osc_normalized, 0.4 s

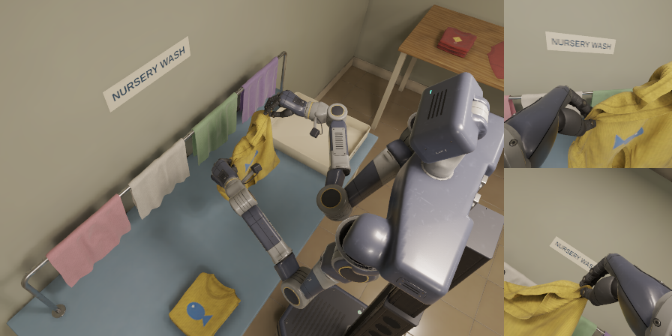R 574 -157 1336, 73 23 -64, 63 13 76, 0, tips 14 36 125, 23 47 125, 6 49 126, -10 43 56, -22 42 51. L 601 24 1198, 28 -70 -66, -94 -9 -32, 0, tips 15 -36 126, 24 -51 126, 8 -51 126, -10 -43 56, -22 -42 51. Base. Camera 89 646 2218, 34 -51 -79, -81 -59 3

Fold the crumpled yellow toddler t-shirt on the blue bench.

[0.000, -0.071, -0.076, 0.070, 0.019, 0.002, 1.00, 0.000, 0.000, 0.000, 0.000, 0.000, 0.000, 0.000, 0.000, 0.000, 0.000, 0.000, 0.000, 0.000, 0.000, 0.000, -0.054, 0.119, 0.207, 0.275, -0.303, 0.093, 1.00, 0.000, 0.000, 0.000, 0.000, 0.000, 0.000, 0.000, 0.000, 0.000, 0.000, 0.000, 0.000, 0.000, 0.000, 0.000, 0.000, 0.000, 0.000]
